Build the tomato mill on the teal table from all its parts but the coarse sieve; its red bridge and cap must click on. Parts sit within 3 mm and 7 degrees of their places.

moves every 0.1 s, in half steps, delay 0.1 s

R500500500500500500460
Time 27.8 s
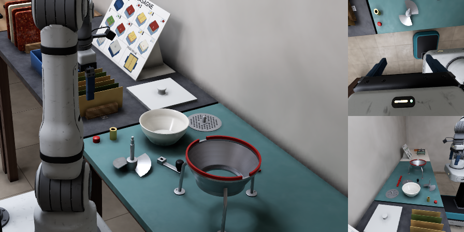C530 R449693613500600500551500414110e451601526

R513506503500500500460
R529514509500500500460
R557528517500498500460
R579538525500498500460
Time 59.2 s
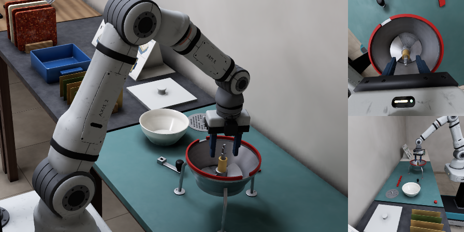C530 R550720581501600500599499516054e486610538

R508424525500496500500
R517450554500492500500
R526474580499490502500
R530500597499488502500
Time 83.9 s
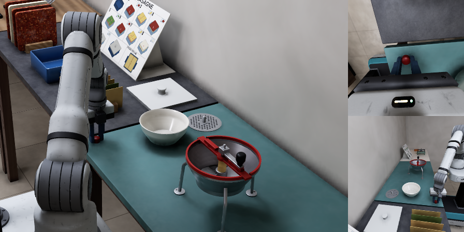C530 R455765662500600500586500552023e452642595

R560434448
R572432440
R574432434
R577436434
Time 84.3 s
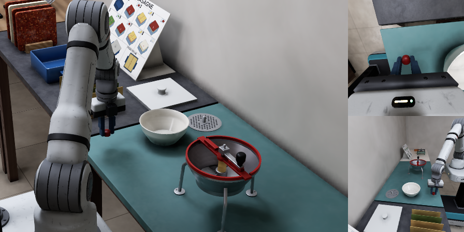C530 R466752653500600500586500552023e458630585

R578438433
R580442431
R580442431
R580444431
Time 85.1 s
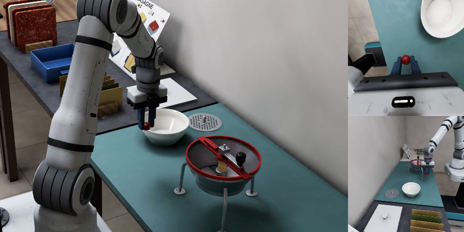C530 R498729626500600500586500552023e469612558

R581450430
R582452428
R584454429
R587454429
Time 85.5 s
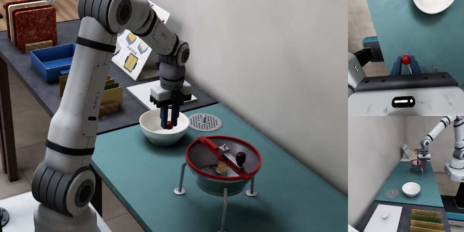C530 R514718611500600501586500552023e472608546

R587456429
R586460426
R586466426
R587474429
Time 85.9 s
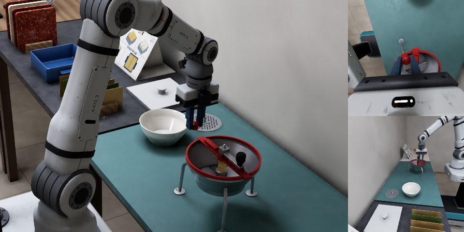C530 R532710596500600501586500552023e475606538

R581484432
R561504450
R539522470
R518526489
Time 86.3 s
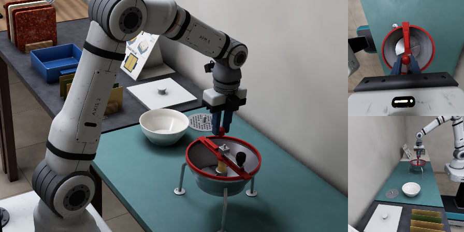C530 R547706583500600500586500552023e480606534

R505518497
R500508497
R498504499
hold
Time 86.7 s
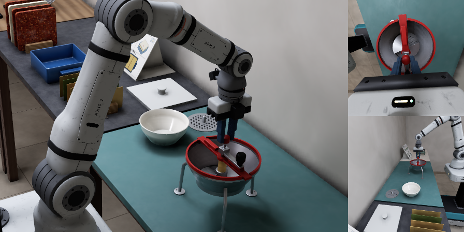C530 R550710581500600500586500552023e482607535

hold
hold
R500510500
R500520500
R500526500
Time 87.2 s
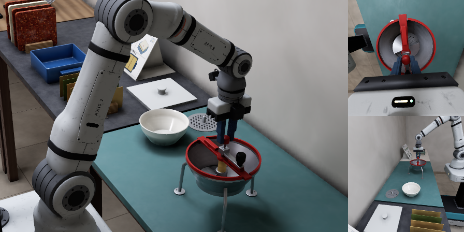C530 R550711581500600500586500552023e482607535

R500524500
R500520500
R500516500
hold
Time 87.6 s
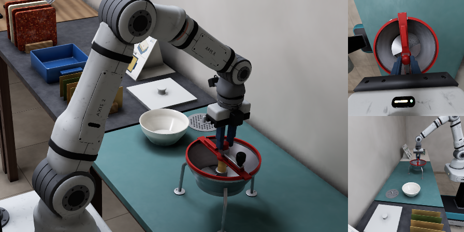C530 R550715582500600500586500552023e484608537

hold
R500508500
R500500500
hold
hold
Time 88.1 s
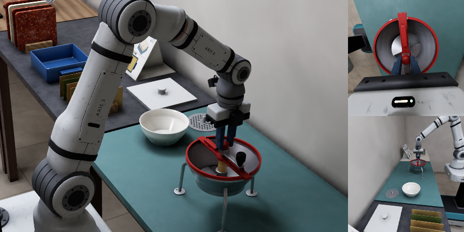C530 R550715582500600500586500552023e484608537

R500498500500500500523
hold
hold
hold
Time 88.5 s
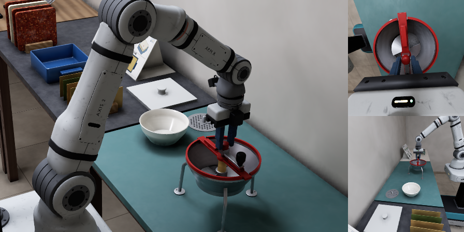C530 R550715582500600500586500552032e484608537

R500500500
hold
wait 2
R500478500500500500540
R498452499500500500540
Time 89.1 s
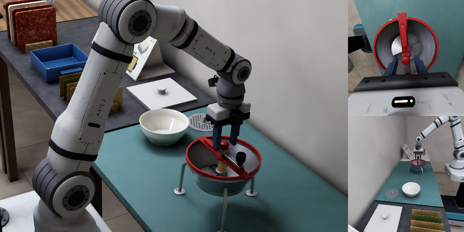C530 R550715582500600500586500552046e484608537

R490420494500500500540
R480406486500500500540
R465412476500500500540
R452434467500500500540
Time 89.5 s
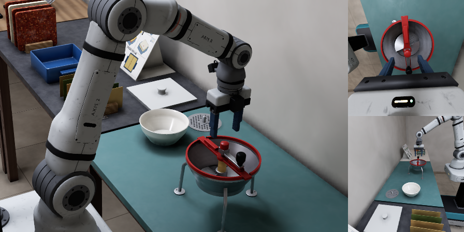C530 R548701580500600500586500552068e477605532

R457460471500500500533
R470478480
R487494491499500502500
hold
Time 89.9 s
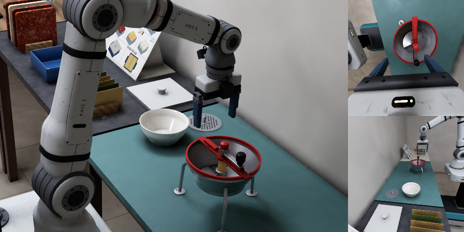C530 R540692575501600500586499551104e467602525

hold
hold
hold
hold
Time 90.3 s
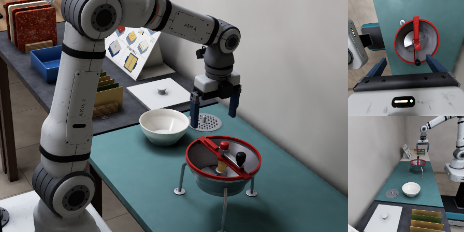C530 R539692575500600500586500551110e467602525

hold
hold
hold
hold
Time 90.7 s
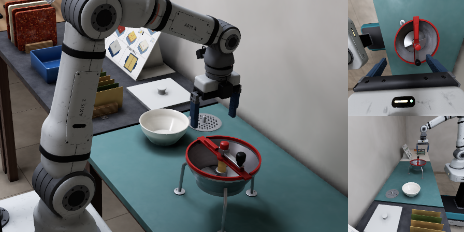C530 R539692575500600500586500551110e467602525

hold
